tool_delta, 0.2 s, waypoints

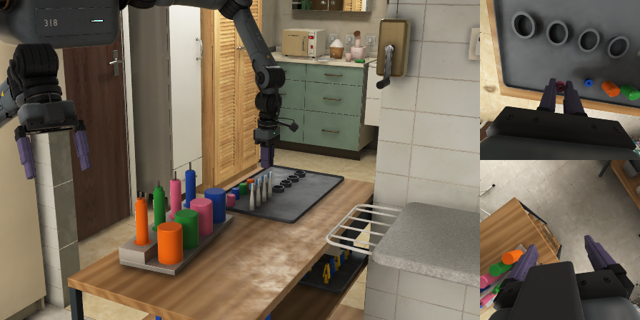R -338 325 1017, 25 89 -37, -80 -3 -60, 94. L 95 561 1817, 0 100 0, -47 0 -88, 19. Camera 619, 0 29 96, 100 -1 0

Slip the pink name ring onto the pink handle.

R500501500500500500500 L498550477499500499497
